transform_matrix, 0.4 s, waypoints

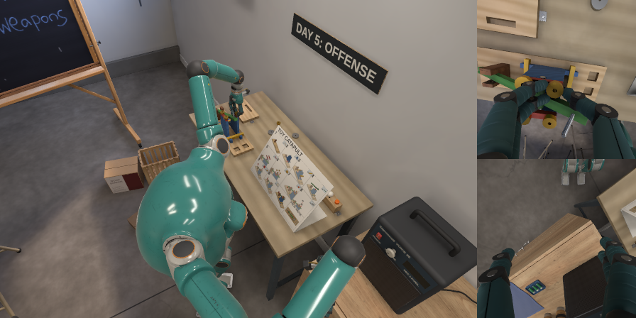R 453 -239 339, 0 0 -100, 0 100 0, 126, tips 0 -75 146, 12 74 147, -12 74 147. L 70 698 178, -3 3 -100, 65 -76 -4, 19, tips 0 17 145, 12 -21 147, -12 -17 146. Base. Camera 242 -544 1204, -9 66 -75, 99 12 -1
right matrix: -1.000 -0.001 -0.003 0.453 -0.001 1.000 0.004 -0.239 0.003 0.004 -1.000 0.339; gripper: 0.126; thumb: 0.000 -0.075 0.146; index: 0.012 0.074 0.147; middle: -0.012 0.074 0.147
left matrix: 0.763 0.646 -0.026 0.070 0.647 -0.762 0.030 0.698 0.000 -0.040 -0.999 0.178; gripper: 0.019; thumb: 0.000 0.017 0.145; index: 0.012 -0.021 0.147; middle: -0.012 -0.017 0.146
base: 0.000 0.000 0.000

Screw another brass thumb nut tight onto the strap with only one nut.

left matrix: 0.997 0.079 -0.006 0.069 0.079 -0.996 0.034 0.697 -0.003 -0.034 -0.999 0.178; gripper: 0.002; thumb: 0.000 0.009 0.142; index: 0.012 -0.009 0.144; middle: -0.012 -0.011 0.144
